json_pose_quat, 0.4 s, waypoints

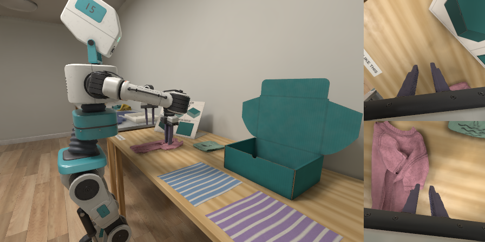R 423 -90 60, 0 10 -100, 8 -99 -10, 26. L 455 261 108, 0 0 -100, 94 -33 0, 34. Base. Camera -85 -1043 405, 53 83 -20, 84 -54 0
{"right": {"position": [0.423, -0.090, 0.060], "rotation": [0.050, -0.998, -0.039, 0.000], "gripper": 0.026}, "left": {"position": [0.455, 0.261, 0.108], "rotation": [0.001, 0.815, 0.579, 0.002], "gripper": 0.034}, "base": [0.000, 0.000, 0.000]}

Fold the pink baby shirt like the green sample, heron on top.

{"right": {"position": [0.422, -0.080, 0.052], "rotation": [0.053, -0.998, -0.039, -0.001], "gripper": 0.030}, "left": {"position": [0.453, 0.279, 0.108], "rotation": [-0.003, 0.813, 0.582, 0.003], "gripper": 0.040}}
